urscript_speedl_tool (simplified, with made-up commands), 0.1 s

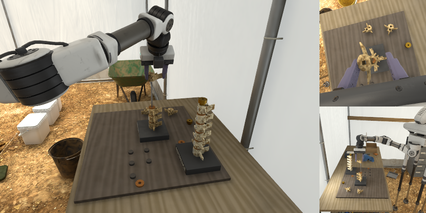R -16 232 728, -8 88 47, 98 -1 18, 54. Base. Camera 502, 0 45 89, 100 0 0

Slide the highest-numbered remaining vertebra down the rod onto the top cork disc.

speedl(in_tool([-0.014, -0.002, 0.022, 0.00, 0.00, 0.00]), a=5)
rq_move(153)
set_base([0.000, 0.000, 0.00])
